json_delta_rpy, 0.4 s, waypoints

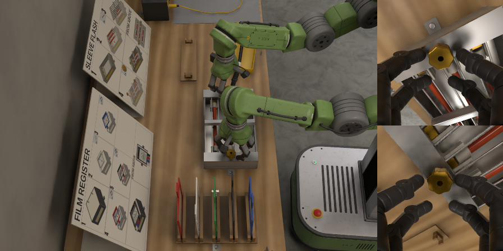R 570 -15 78, 0 0 -100, 51 86 0, 35, tips 19 -26 146, 18 25 147, -18 18 145, -18 -18 145. L 526 226 77, 1 0 -100, 91 -41 1, 35, tips 19 26 147, 18 -25 147, -18 -18 145, -18 18 145. Base. Camera 540 963 1349, 9 -54 -84, -99 -9 -4

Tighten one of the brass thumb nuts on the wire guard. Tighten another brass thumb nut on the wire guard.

{"right": {"position": {"x": 0.3, "y": 16.9, "z": 0.3}, "rotation": {"roll": 0.0, "pitch": 0.2, "yaw": 55.3}, "grip": 0.26, "thumb": {"thumb_x": 0.0, "thumb_y": 2.0, "thumb_z": 0.0}, "index": {"index_x": 0.0, "index_y": -0.1, "index_z": -0.8}, "middle": {"middle_x": 0.0, "middle_y": 5.8, "middle_z": 1.7}, "ring": {"ring_x": 0.0, "ring_y": -5.4, "ring_z": 0.7}}, "left": {"position": {"x": 16.1, "y": 0.5, "z": 0.2}, "rotation": {"roll": -0.5, "pitch": 0.3, "yaw": 55.3}, "grip": 0.26, "thumb": {"thumb_x": 0.0, "thumb_y": -1.5, "thumb_z": -1.0}, "index": {"index_x": 0.0, "index_y": 0.5, "index_z": -0.5}, "middle": {"middle_x": 0.0, "middle_y": -6.0, "middle_z": 1.0}, "ring": {"ring_x": 0.0, "ring_y": 5.4, "ring_z": 1.1}}, "base": {"forward": 0.1, "left": 0.0, "turn_left": 0.0}}
